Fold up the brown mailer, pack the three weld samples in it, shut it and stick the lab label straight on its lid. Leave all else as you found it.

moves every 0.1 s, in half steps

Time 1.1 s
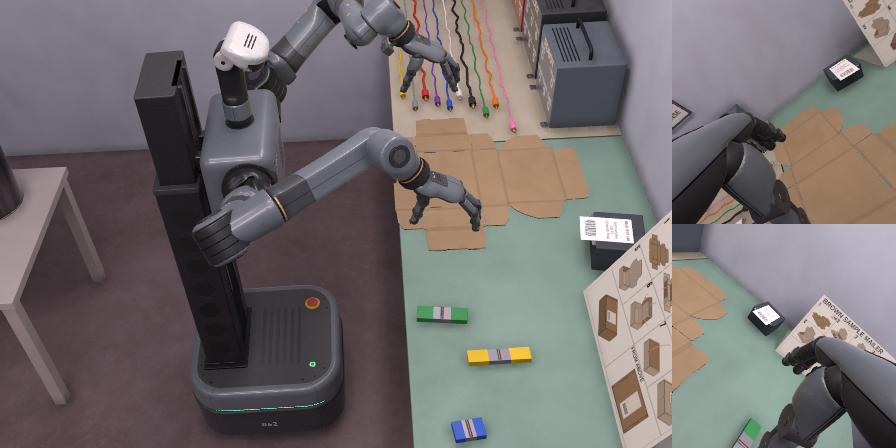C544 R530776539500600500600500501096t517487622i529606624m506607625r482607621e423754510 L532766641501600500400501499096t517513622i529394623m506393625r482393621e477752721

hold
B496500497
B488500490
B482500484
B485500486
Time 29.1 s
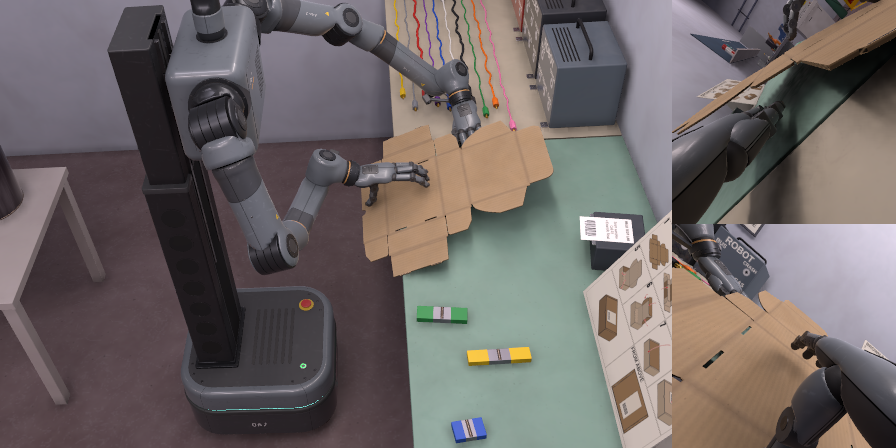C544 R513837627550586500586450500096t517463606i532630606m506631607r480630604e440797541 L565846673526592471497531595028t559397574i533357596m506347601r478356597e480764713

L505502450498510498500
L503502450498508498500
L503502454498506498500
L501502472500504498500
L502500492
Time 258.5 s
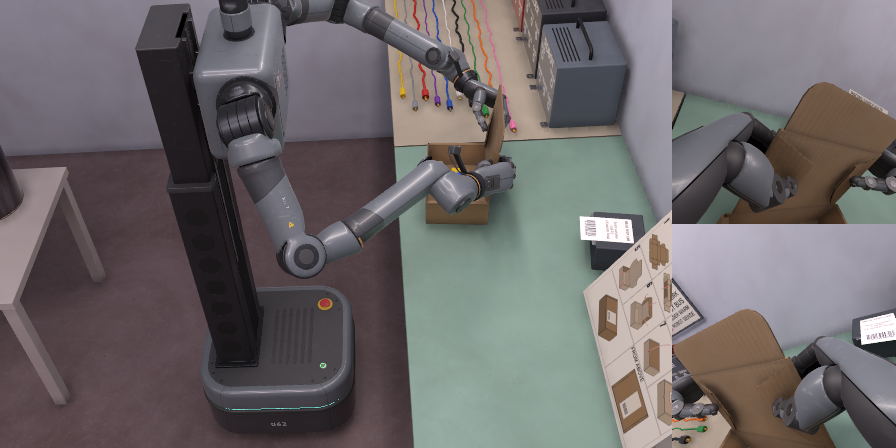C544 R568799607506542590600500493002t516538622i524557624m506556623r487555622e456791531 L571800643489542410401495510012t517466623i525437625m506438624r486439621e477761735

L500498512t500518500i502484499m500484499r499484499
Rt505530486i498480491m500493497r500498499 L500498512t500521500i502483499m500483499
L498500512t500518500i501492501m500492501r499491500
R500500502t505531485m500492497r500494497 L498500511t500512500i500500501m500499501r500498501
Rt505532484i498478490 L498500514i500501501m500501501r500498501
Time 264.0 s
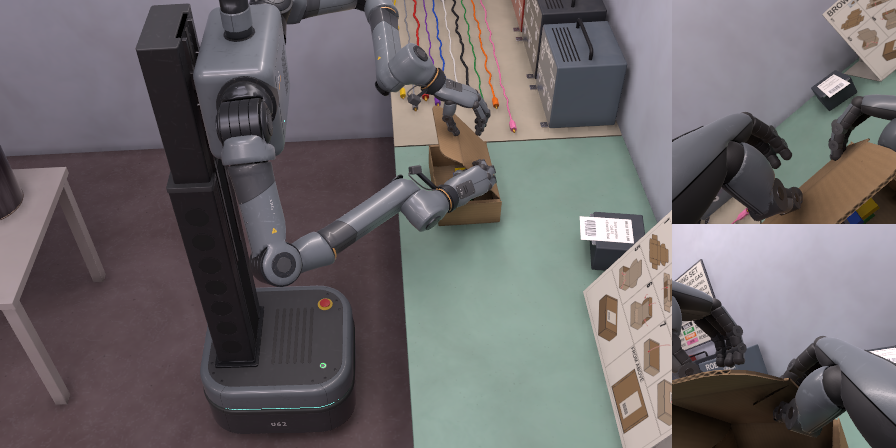C544 R557804608524540588593463492002t511533623i524548621m506555623r486560623e443793528 L553788626515599498402515511035t517478623i526426625m506427624r485427621e500743719

Rt510540481i499489494m500492496 Lt498514501
L500522502
Rt511540480 Lt498513501
Ri499491495
Rt514541480
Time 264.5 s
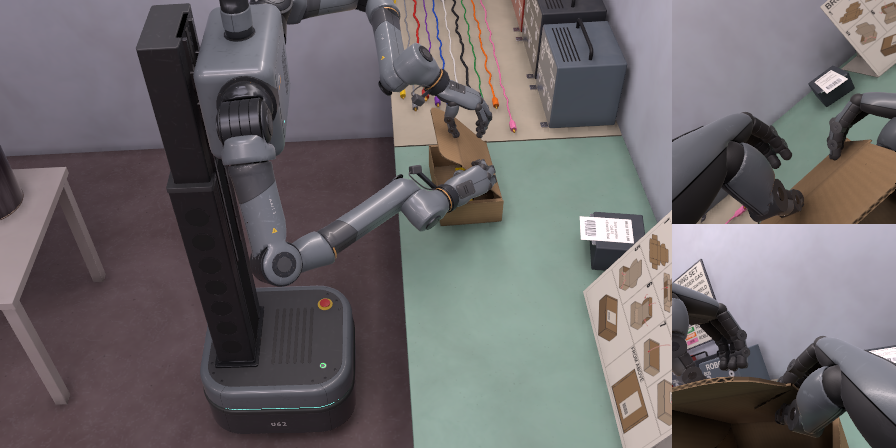C544 R557804609524540589593463491001t508532623i523546620m506553623r486560623e443793529 L554790626512599498401512510038t517481624i526426625m506427624r485427621e500743718

Ri499492496m500494497 L496514503
R504484497 L498506502t498511500
R502490498 L498496500
R502494498500500500500 L500488500t498511500
R500500500500498500500 L500482498500500498500
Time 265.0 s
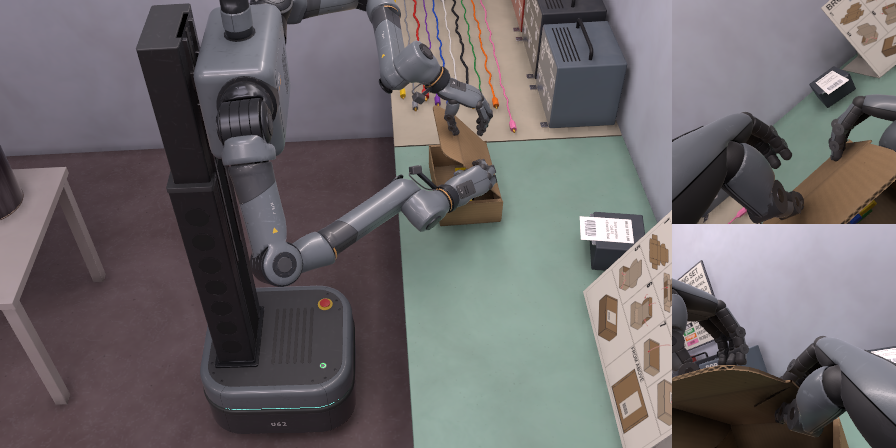C544 R558803608524539589592463492001t509533623i524547621m506554623r486560623e443793528 L554787626512599498401512510041t516484624i526426625m506427624r485427621e500743718

R498500500499496492500i499491494 L503480491499496492500t499508500
R498502500499494484500i499489494m500493496 L505482483500490486500
R502504500501492482500t513538481i499488493m500492496 L506480477501484480500t500501500e519500466
R502506498501492482500 L508478472500482476500t500498501e521500458
R502506498499492480500i499485492 L499478470500486476500t501492500
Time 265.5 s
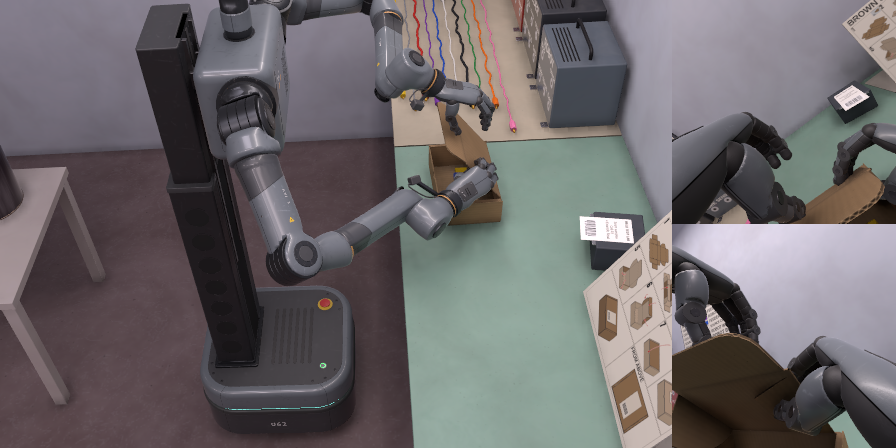C544 R558803608524535590585448497002t512535623i524552622m506554623r487557622e454779517 L556782620528596500404528499045t515488624i526426625m506427624r485427621e504743712

R502506498499492480500 L488480467501492480500t502491500
R501508496499492480500t509537482i499482491r500494497 L482482465501498482500
R503508495499492482500 L482484463501500484500
R504508497498494488500i498480489r500497499 L488492476
hold
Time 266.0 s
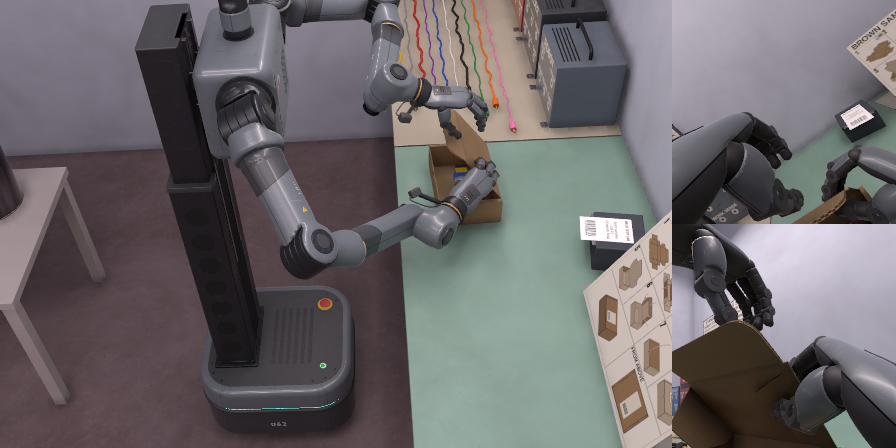C544 R558803608523532592576435503002t514535623i524554623m506554623r487553621e462773516 L552778613540591502409540497037t517480624i526426625m506427624r485427621e507744703

L502500500500500500500
R502506498
Rt506536482i498478488 L500502498
L487506496500502500500
L475512494
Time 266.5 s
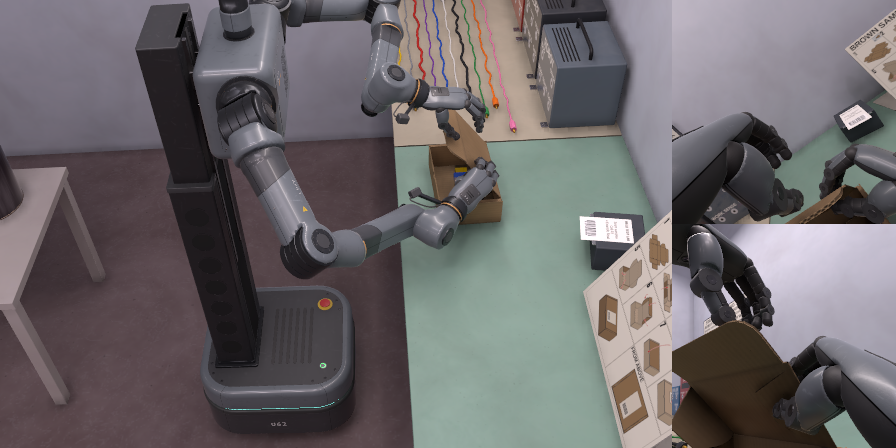C544 R558803608523532592576436503002t513535623i524554623m506554623r487553621e462772516 L550778612541591501409541497037t517480624i526426625m506427624r485427621e507745702

L469518495501502494500e500508498
Rt506536482r500499500 L467524497500500488500e501508492
L469528497500500486500
L473532498500500486500
L480538499502500486500t499505500
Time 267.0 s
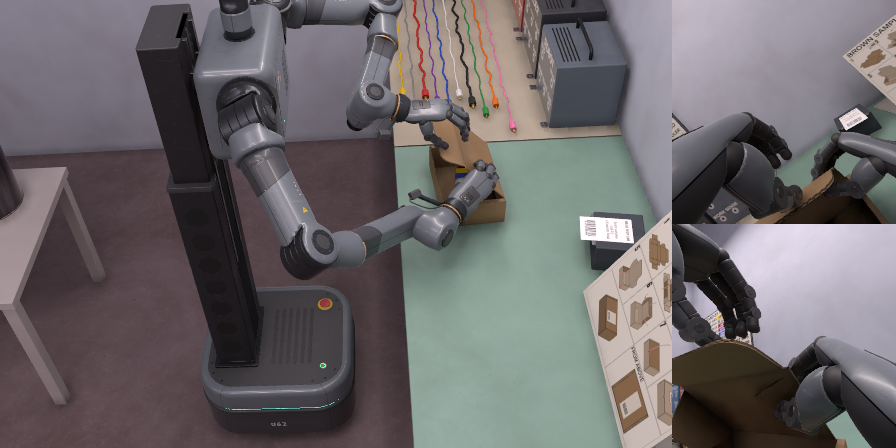C544 R558805608523532592577436503002t512535623i524552622m506554623r487555622e462773516 L543785611551586501414551498033t518476623i526426625m506427624r485427621e507748701

L484538501502500486500
L490526502t498507500
L498514500502500498500t498509501
Lt497511501
Lt497511501
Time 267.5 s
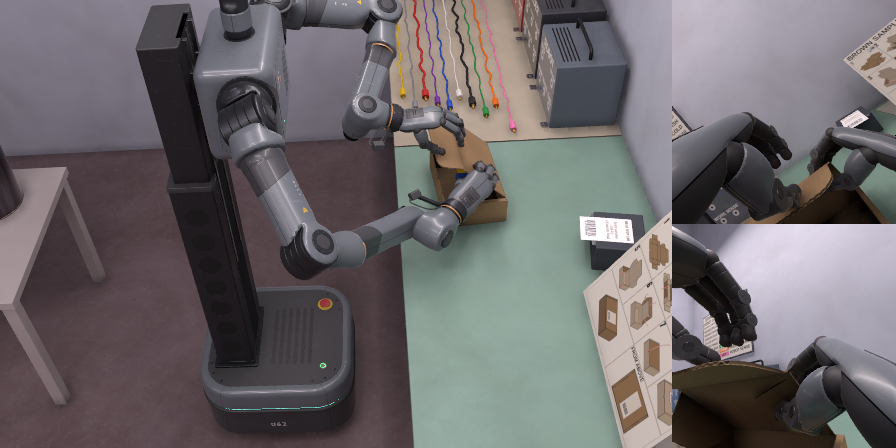C544 R558805608523533592577436503001t511534623i524550622m506553623r487556622e462773516 L541788611556583501417556498032t518475623i526426625m506427624r485427621e506751699

L500508502t497512501
R504488499 L504516497501496506500t497512501
R504486501t508538481m500494497 L507526495502492510500t497513501
R504484501 L505530495500494502500
R504482499 L504530499500498490500t499512501e500508486
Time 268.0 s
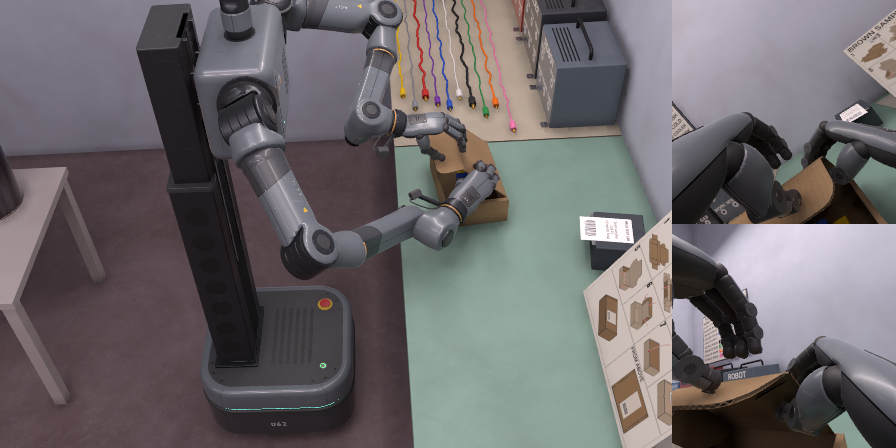C544 R558805608523533591577437503001t510534623i524550622m506553623r487556622e462773516 L542792610555584503416555495037t515480623i526426625m506427624r485427621e506753697

R502482500 L505528503501500484500
R502482500 L507524503503500481500t500510501
R500486500 L507518503t500507501
R500490500 Lt500504501
Lt501501501
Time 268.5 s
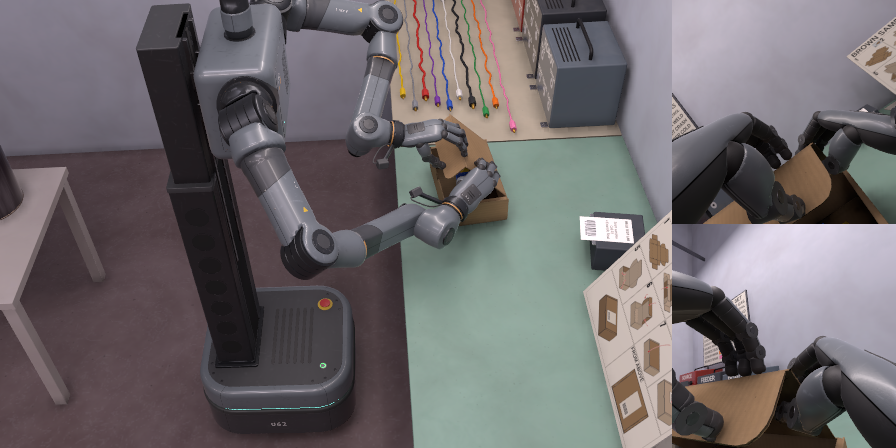C544 R558803608523533592577436503002t510534623i524551622m506553623r487555622e462772516 L544796611562578504422562495045t515488624i526426625m506427624r485427621e506754695

Rr500498500 L500502502t501498500i500502500
R498494500 Lt502491499i500504500m500501500
L502502502t502491498r500505500
Ri498480488r500502500 L509508503499496506500t501491499i500504499m500502500r501506500
L517514505498494512500t501493499i500504499m500503500r501506500
L522516509499496516500i500504499m500503500r500502499
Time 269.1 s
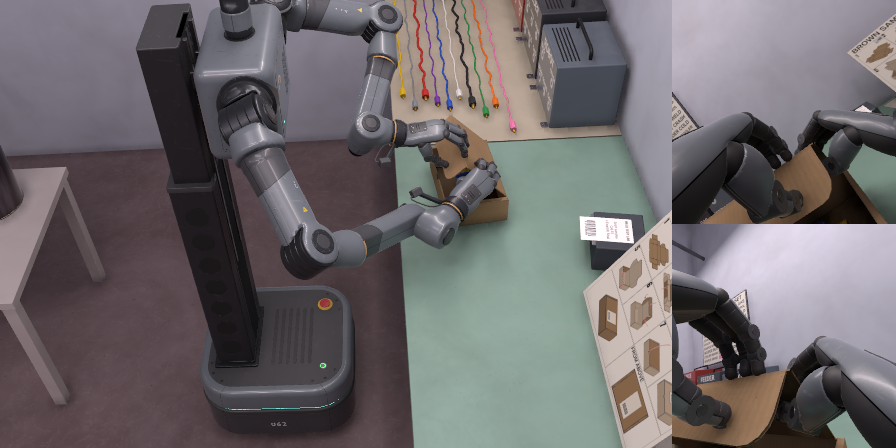C544 R558804608523533592577436503001t510534623i524551622m506553623r487556623e462773516 L544796611560580504420560494036t517481623i526429624m506427624r485430621e506755695

Rt510537482i499481489m500495498r501491496 L522518510501498516500r500502500
Rt513538481i499486493m500494497 L516516511t500495500i500503500m500502500
Lm500502500r500498501
L505508505i500503500r500501500
Lt499498500
